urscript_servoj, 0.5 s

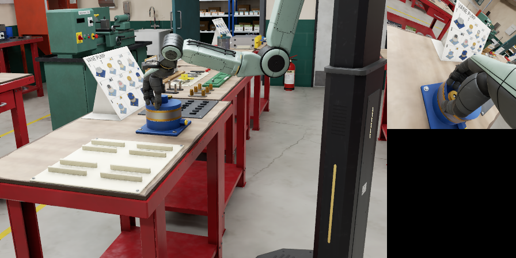R joints -41 6 100 -38 -87 62, 536 234 116, 9 -4 -100, 90 -42 10, 40, tips 19 27 149, 30 85 150, 8 86 150, -13 49 80. Torso joints 813. Base. Camera -507 1352 490, 58 -76 -30, -80 -60 -2
servoj([-0.7188, 0.1112, 1.7472, -0.6701, -1.5174, 1.0768])
rq_move(167)
set_thumb([0.019, 0.027, 0.149])
set_index([0.030, 0.085, 0.150])
set_middle([0.008, 0.086, 0.150])
set_ring([-0.013, 0.049, 0.080])
set_torso([0.813])
set_base([0.000, 0.000, 0.0000])

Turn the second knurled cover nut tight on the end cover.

servoj([-0.7099, 0.1135, 1.7508, -0.6733, -1.5100, 1.0560])
set_thumb([0.019, 0.026, 0.148])
set_ring([-0.013, 0.048, 0.079])
